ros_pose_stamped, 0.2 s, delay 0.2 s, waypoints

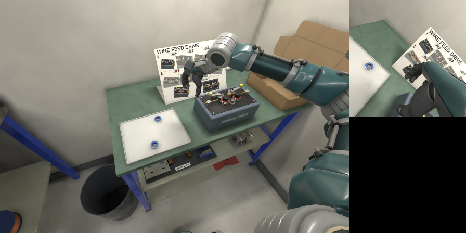R 564 -273 1066, -1 -1 -100, 98 18 -1, 59, tips 15 10 124, 24 84 125, 6 84 125, -10 41 66, -22 39 60. Camera 127 -33 1443, 63 -24 -74, -36 -93 0
pose: {position: {x: 0.5642, y: -0.2735, z: 1.0662}, orientation: {x: -0.641, y: -0.768, z: 0.004, w: 0.001}}
gripper: {position: 0.0593}
thumb: {thumb_x: 0.0147, thumb_y: 0.0097, thumb_z: 0.1244}
index: {index_x: 0.0239, index_y: 0.0839, index_z: 0.1251}
middle: {middle_x: 0.0063, middle_y: 0.0842, middle_z: 0.1254}
ring: {ring_x: -0.0099, ring_y: 0.0406, ring_z: 0.0658}
little: {little_x: -0.0216, little_y: 0.0388, little_z: 0.0596}

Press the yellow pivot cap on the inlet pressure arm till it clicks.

pose: {position: {x: 0.5622, y: -0.2661, z: 1.0654}, orientation: {x: -0.639, y: -0.769, z: 0.006, w: 0.003}}
gripper: {position: 0.0596}
thumb: {thumb_x: 0.0148, thumb_y: 0.0097, thumb_z: 0.1244}
index: {index_x: 0.0238, index_y: 0.0843, index_z: 0.1250}
middle: {middle_x: 0.0067, middle_y: 0.0845, middle_z: 0.1250}
ring: {ring_x: -0.0100, ring_y: 0.0406, ring_z: 0.0660}
little: {little_x: -0.0216, little_y: 0.0390, little_z: 0.0600}
